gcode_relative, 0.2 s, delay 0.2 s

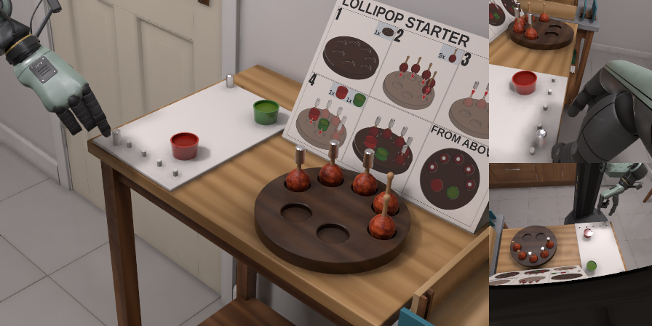R 399 -222 914, 38 -23 -90, -51 -86 1, 28, tips 20 24 149, 20 89 150, 8 53 90, -13 48 79. Camera -548 -942 1602, 76 34 -56, 42 -91 2

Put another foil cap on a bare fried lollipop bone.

G91 G1 X0.0 Y0.0 Z0.0 A0.0 B0.0 C0.0 S27.9
